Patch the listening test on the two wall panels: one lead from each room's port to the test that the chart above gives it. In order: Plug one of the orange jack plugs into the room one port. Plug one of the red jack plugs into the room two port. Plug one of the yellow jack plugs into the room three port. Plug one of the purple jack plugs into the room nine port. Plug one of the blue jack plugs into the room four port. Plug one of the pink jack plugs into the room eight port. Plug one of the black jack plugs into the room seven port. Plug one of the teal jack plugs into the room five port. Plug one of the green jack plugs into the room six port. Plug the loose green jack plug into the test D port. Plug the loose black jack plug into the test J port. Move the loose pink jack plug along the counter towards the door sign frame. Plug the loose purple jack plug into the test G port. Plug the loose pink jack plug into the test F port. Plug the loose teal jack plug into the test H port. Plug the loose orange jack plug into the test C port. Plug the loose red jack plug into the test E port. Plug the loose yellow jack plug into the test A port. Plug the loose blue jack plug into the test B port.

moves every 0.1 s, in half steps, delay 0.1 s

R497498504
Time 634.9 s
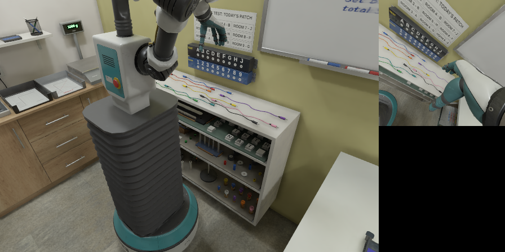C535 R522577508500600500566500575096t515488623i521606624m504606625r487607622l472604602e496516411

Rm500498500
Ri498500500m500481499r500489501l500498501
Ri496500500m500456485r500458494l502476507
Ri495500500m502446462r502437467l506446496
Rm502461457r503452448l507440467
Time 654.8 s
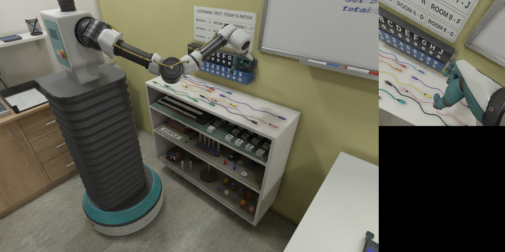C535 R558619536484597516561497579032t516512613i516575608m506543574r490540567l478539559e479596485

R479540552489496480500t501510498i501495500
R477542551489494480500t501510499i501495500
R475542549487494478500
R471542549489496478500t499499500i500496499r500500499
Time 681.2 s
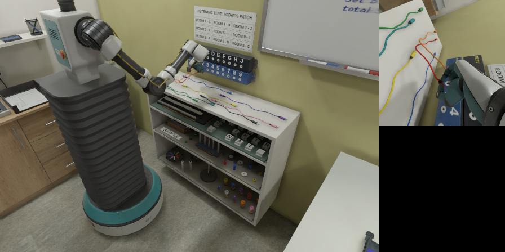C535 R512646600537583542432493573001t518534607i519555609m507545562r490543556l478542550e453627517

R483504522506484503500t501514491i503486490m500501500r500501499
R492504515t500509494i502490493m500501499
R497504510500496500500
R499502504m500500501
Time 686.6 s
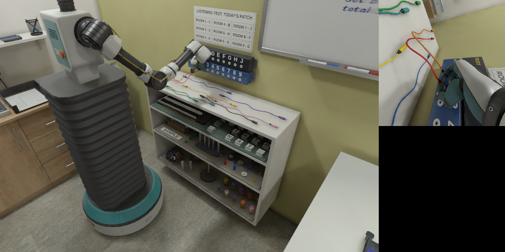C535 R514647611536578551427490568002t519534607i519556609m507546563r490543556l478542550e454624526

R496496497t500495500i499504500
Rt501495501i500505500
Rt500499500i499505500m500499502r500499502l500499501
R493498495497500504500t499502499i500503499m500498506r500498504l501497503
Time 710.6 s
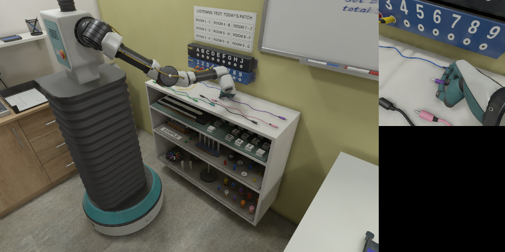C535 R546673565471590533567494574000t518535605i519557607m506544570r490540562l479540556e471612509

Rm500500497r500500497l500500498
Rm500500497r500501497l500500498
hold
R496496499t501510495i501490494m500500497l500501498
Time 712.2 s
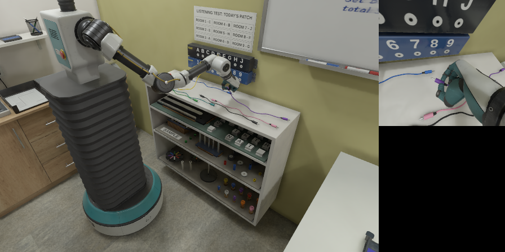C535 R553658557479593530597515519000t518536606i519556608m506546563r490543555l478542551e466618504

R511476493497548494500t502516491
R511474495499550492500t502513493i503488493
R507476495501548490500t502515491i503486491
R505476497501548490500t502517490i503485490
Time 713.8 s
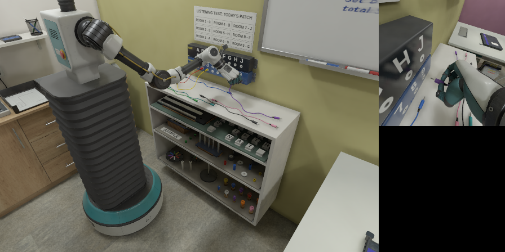C535 R562647557527591531575500434000t519535606i519556608m506545562r490544555l478542551e460621521

R501498504496498501500
R507502509491498505500
R508502513491498507500t501509495m500500501
R504502513491500507500
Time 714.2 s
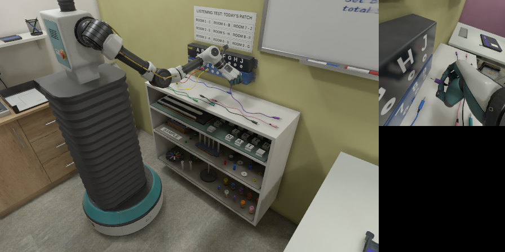C535 R563648558525592528575499434000t519535606i519556608m506545562r490544555l478542551e461619524

R503498508
R503496508
R505494507
R505494507
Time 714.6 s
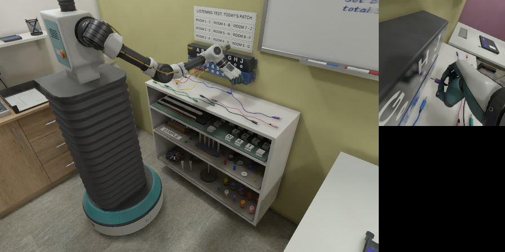C535 R564649560522594525575499434000t519535606i519556608m506545562r490544555l478542551e462615528

R501496504
R499496504
hold
hold
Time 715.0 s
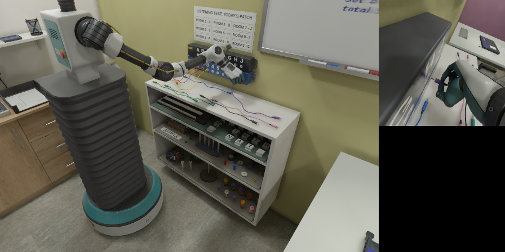C535 R565648561522594525575499434000t518535606i519556608m506546563r490544555l478542551e463613530

hold
Rt502511494i502491495
R496494499i502490494
Rt502513492i502488492
R498494502t502516490i502485490
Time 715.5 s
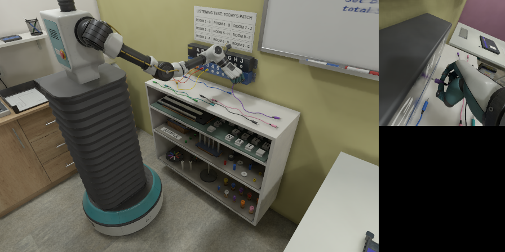C535 R565648561523594525575499434000t519535606i520556608m506546563r490544555l478542551e463613530

Rt502512493i501489494
R498494502
Rt503515491i503487492
R499496504t503517489i504485490
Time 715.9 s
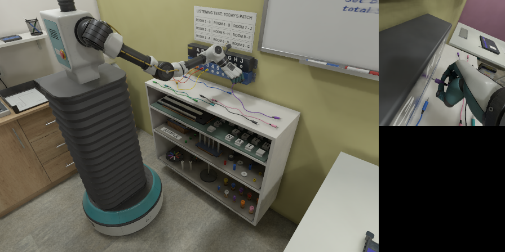C535 R565648561523594525575499434000t518535606i518556608m506546563r490544555l478542551e463613530

R501496506t503519487i504483488
R501494508t503521486i504481487
R503494510t504523484i505479484
R505496511
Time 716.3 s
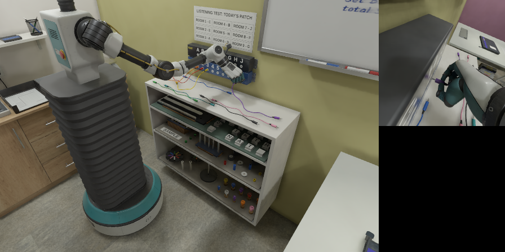C535 R566648562522594524575499434000t518536606i519556608m506546563r490544555l478542551e464612531

R505496511
R504494513
R506494515
R508494517
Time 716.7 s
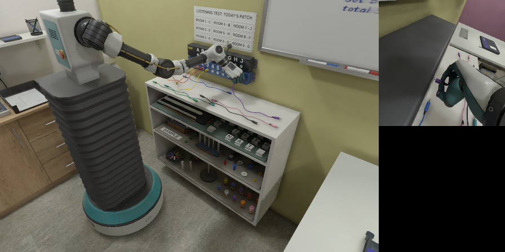C535 R566648563522594524575499434000t518536606i518556608m506546563r490544555l478542551e464610532

R507492519
R506494517
hold
R506494515t503521485i505478483
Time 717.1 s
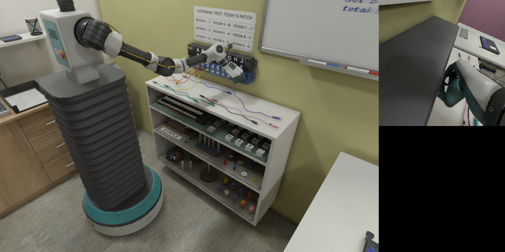C535 R567648564522594524575499434000t517536605i518556608m506546563r490544555l478542551e465608534

hold
hold
R499494506
R492494501t503517490i504482488
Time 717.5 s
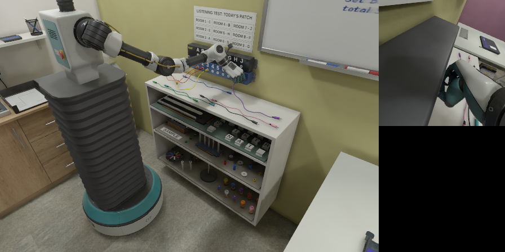C535 R567648564523594524575499434000t517537605i518556608m506546563r490544555l478542551e465608534

R492494499t501506497i502493497
Rt500499500i500501500
Rt499497500i499503500
Rt499495500i499504499
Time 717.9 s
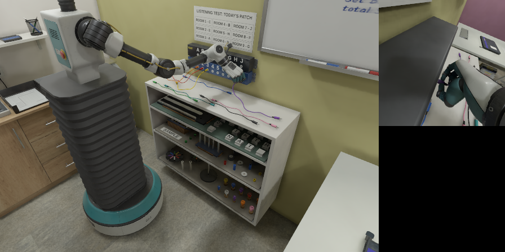C535 R567648564523594525575499434001t517536606i519558609m506546563r490544555l478542551e464610532

Rt500495500i499505498m500499505r500498504l500498504
Rt501498501m500499506l500499503
Rm500500506r500499505l501498505
R494492497t500504500i500496500m500499508r500498507l501498506
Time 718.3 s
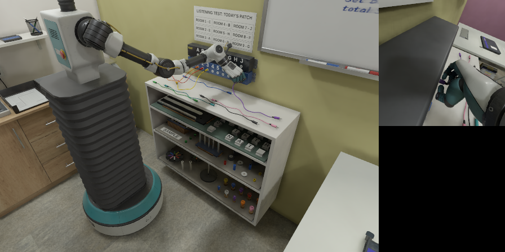C535 R567648564522594525575499434008t517531606i518564607m506544568r490542559l478541554e464610533

R489476492t500505500m500499506
R486460482500496500500i501496501r500499504
R491462462498484498500i500495500
R495476445495468495500i501495500
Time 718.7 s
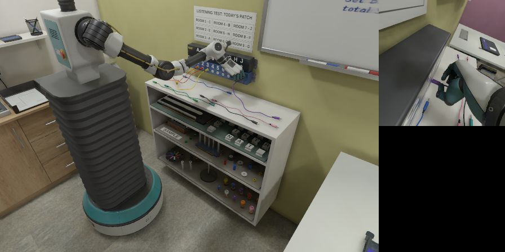C535 R565643561522594525577499436001t518536606i518560608m506543574r490540566l479539559e464612530

R495488435491454491500t500501500i501495500
R489494434489446488500t500496500i501495500
R476500442487442490500t500498500i500499500
R462504454485440490500t501506497i501495497m500500499r500500499l500501499
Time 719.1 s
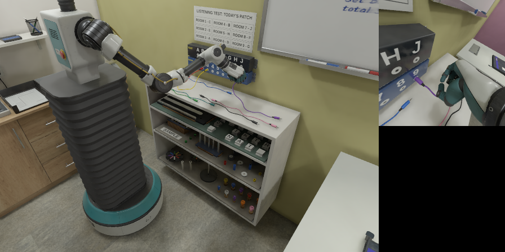C535 R564641548519595526594490467000t518535606i519553608m506543574r490540566l479539559e463621510

R450508469483442492500t500504500i500498500m499500500r499500500l500501500
R438512479483442494500t500504501m500500501r500500501
R431514488483442494500t500503501m500500501r500500501l500500501
R422514493482442496500t500504500
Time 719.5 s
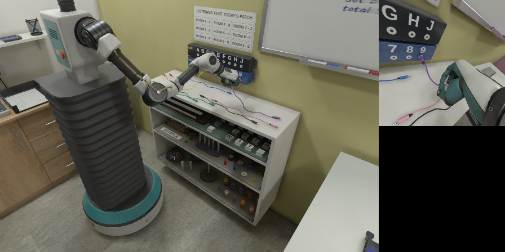C535 R552644541514597521598483512000t518539607i519552608m506543574r490540566l478540559e459623484

R417514499482442498500t500506496i501493496m500500499r500500499l501500499
R417512501484444498500t500502498i500496498m500500497r500500497l501500497
R419508503484448500500i501497498m500500497
R427506504486454500500m500500497r500500497l500500497
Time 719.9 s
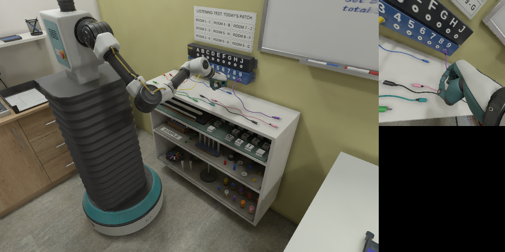C535 R535648540510599513583485554000t517540606i519551608m506543572r490540564l479539558e456617464

R441504504490464501500m500500497r500500497
R453504504492472501500t500502499i500498499m500500497r500501498l500501498
R473500502496484501500
Rr500501499
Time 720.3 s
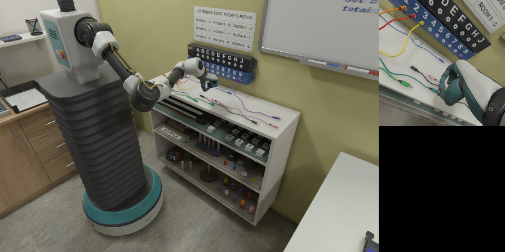C535 R522649541507599507566490574000t517540606i519551608m506543569r490540561l479540555e456609455

R500498502500500500500t500501499
Ri501499499
hold
hold
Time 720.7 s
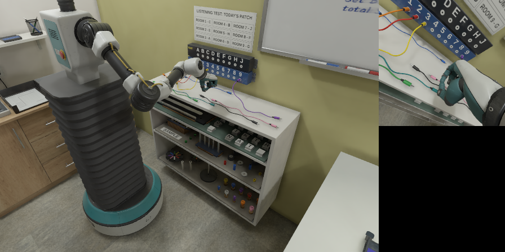C535 R522649541507599507566490575000t517539606i520551608m506543568r490541561l479541555e456608454

hold
R500498502i500498499
R502498502
R502498502
hold
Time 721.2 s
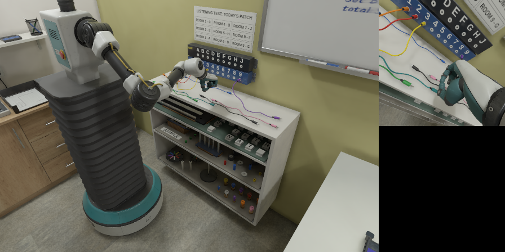C535 R523649541507599507566490575000t517539606i520551608m506543568r490541561l479541555e456608454

Rt501502499
hold
Rt503501500i500502501m500500501
Rt521512501i497519511m499500517r500499505l500499501
Rt538526495i498560510m498520547r499504534l501498515
Rt540539483i505581491m497572551r495542558l494514542
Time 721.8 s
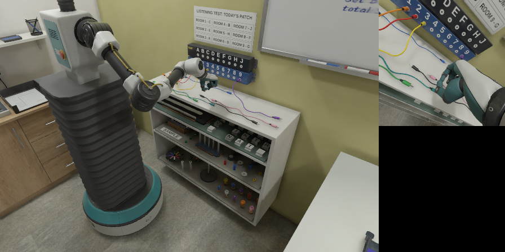C535 R523649541507599507566490575000t532546608i518565616m506542581r491539565l479540556e456608454

Rt523545473i507560482m499602517r491596534l484557544
Rt501540472i508530480m500580488r492591503l478581512
Rt490526480i504511490r499553482l487561490
Rt491511492i502506494m501510491r501516489l496527483
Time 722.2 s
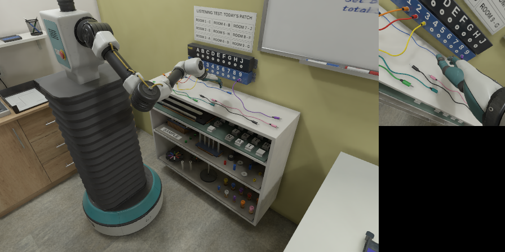C535 R523649541507599507566490575029t564598578i525639601m504644611r481632609l460607598e456608454

Rt495503498m500507493r501508493l501508493
R497508506t498501501r500506494l501505495
R494528515502498500500t499500501
R496550528504496501500m500501499l500502498
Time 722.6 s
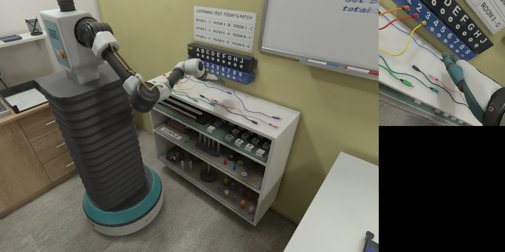C535 R523651541507599507566490575029t556604574i526643597m504653603r482644598l460623586e455610455

R503570539
R526574544
R558568546496502497500
R572550550496504497500
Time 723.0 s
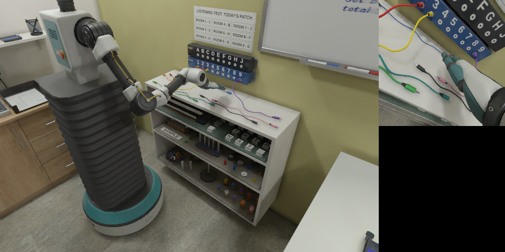C535 R526666549506599509565489575030t556604574i526643597m504654602r482645598l460624584e448626471

R565532557l500499500
R547520551
R530520534l500499501
R514520516
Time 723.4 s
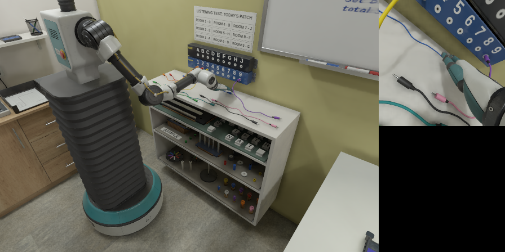C535 R539674560507600507566490575030t556604574i526643597m504654602r482645598l460623584e452630495

R503512505
R500504498
hold
R498496500
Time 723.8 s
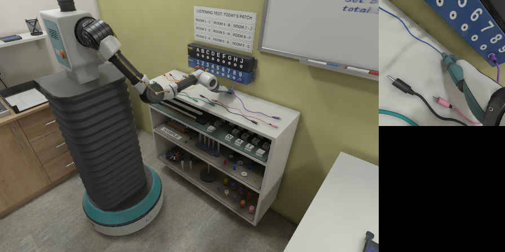C535 R540677561507599507566490575030t556604574i526643597m504654602r482645598l460623585e453630500

hold
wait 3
R496496499
hold
R496494499
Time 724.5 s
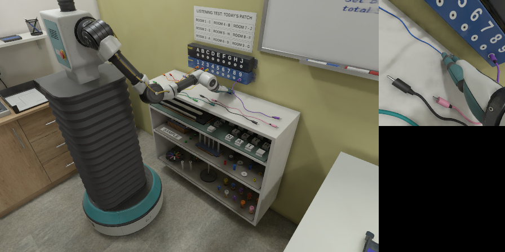C535 R540677561507599508566489574030t556604574i526643597m504654602r482645598l460623585e452630500

hold
hold
R487496488
R477496477
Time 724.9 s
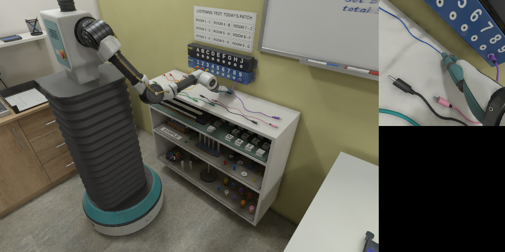C535 R540677561507599507566489574030t556604574i526643597m504654602r482645598l460623585e452630499

R470498468
R468498465
R466498465
R466496465
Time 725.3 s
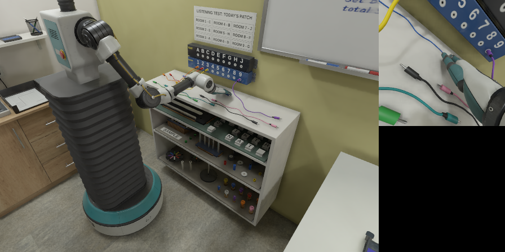C535 R535677555508599507566489575030t556604574i526643597m504654602r482645597l460623585e449631490

R470496470
R475494476
R486482486
R495464495
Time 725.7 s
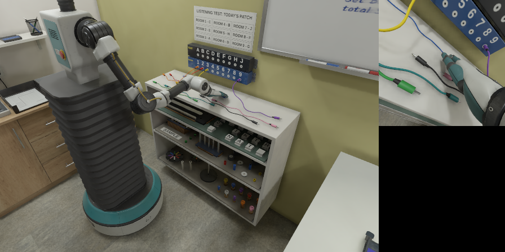C535 R529677549508599508566489575030t556604574i526643597m504654602r482645597l460623585e446631479

R496446497
R493438495
R489442492
R489450492
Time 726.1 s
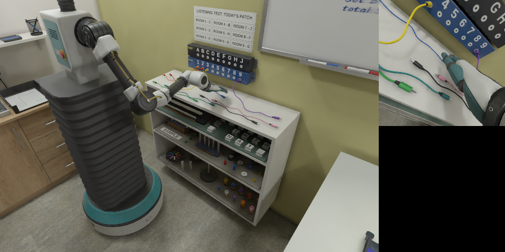C535 R528667547508599507566489575030t556604574i526643597m504654602r482645597l460623585e448627473

R493468495
hold
hold
hold
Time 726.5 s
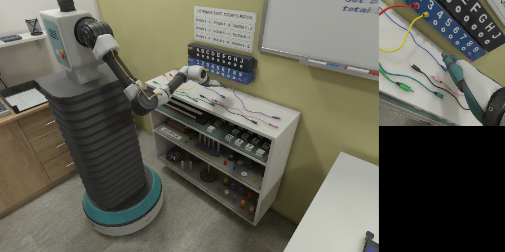C535 R526660546508599507566489575030t556604574i526643597m504654602r482645597l460623585e450624469

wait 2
R500498502
hold
R500498502
hold
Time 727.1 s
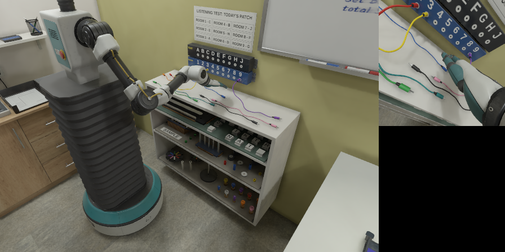C535 R527660546507599508566489575030t556604574i526643597m504654602r482645597l460623585e450624469

hold
hold
Rt510493504i499495505m500492508r500498502
Rt522469520i494489512m499458523r501480515l501492507
Rt514439538i491475521m500411509r504429519l506461519
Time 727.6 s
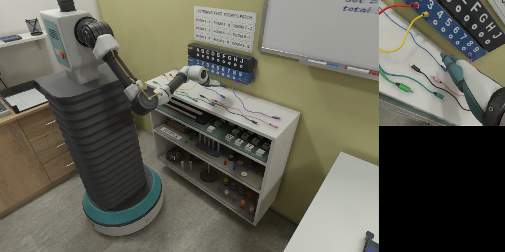C535 R527661546507599508566489575029t562600577i525640600m504647608r482643600l460622586e450624469

Rt480417544i491473519m502408469r507403485l515427502
Rt441417529i495475513m503441453r506426450l516430469
Rt447444511l505461459
Rt472474499m501496490l506491476
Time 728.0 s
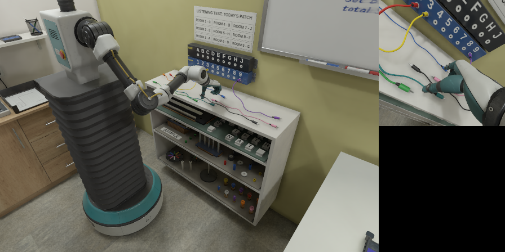C535 R527661546507599507566489575056t535505626i515606623m506545583r490540577l473540577e450624469

Rt494489497m500499494r500500495l504500494
Rt495496499l502500496
Rt495498499m500500497
Rl501500498
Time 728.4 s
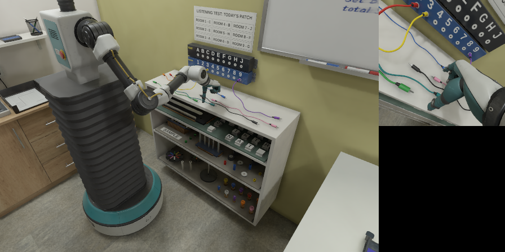C535 R527661546507599507566489575069t517488623i515601625m506543575r490540567l478539562e450624469

Rt499505501i500498500l500500499
R501494504496502497500t500515501i500489500
R505490509491504491500t500515501
R507488511489506488500i500493497
